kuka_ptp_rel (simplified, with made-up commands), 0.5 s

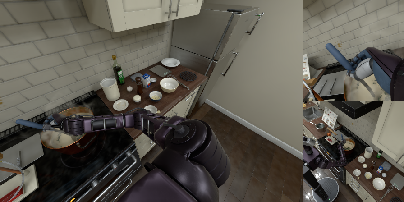R joints 44 19 -55 94 -2 -46 118, 621 58 225, 45 77 -44, 89 -45 11, 13, tips 13 24 104, 18 50 105, 3 49 104, -10 47 102, -23 47 91. Torso joints 846. Base. Camera 99 -64 650, 41 -53 -74, -79 -61 0

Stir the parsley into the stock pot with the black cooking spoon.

PTP_REL {A1 11.07, A2 2.18, A3 -4.10, A4 -22.15, A5 14.72, A6 18.10, A7 -5.96}
GRIP(0.0)
